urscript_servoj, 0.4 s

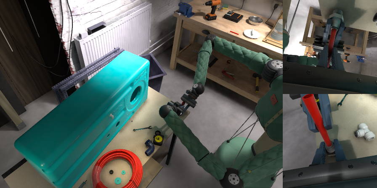R joints 82 61 -101 129 -156 33 62, 709 -142 38, 66 56 -50, 65 -76 0, 22. L joints 73 20 -74 84 133 -85 101, 714 -137 104, -68 -56 -48, 64 -77 0, 11. Torso joints 532. Camera 1086 730 1209, -7 -67 -74, -100 8 2
servoj([1.4263, 1.0727, -1.7542, 2.2516, -2.7247, 0.5730, 1.0791]) # right
rq_move(204) # right
servoj([1.2701, 0.3554, -1.2975, 1.4688, 2.3170, -1.4749, 1.7626]) # left
rq_move(231) # left
set_torso([0.532])

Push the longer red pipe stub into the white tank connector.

rq_move(254) # right
servoj([1.2678, 0.3552, -1.3034, 1.4683, 2.3044, -1.4735, 1.7598]) # left
rq_move(205) # left
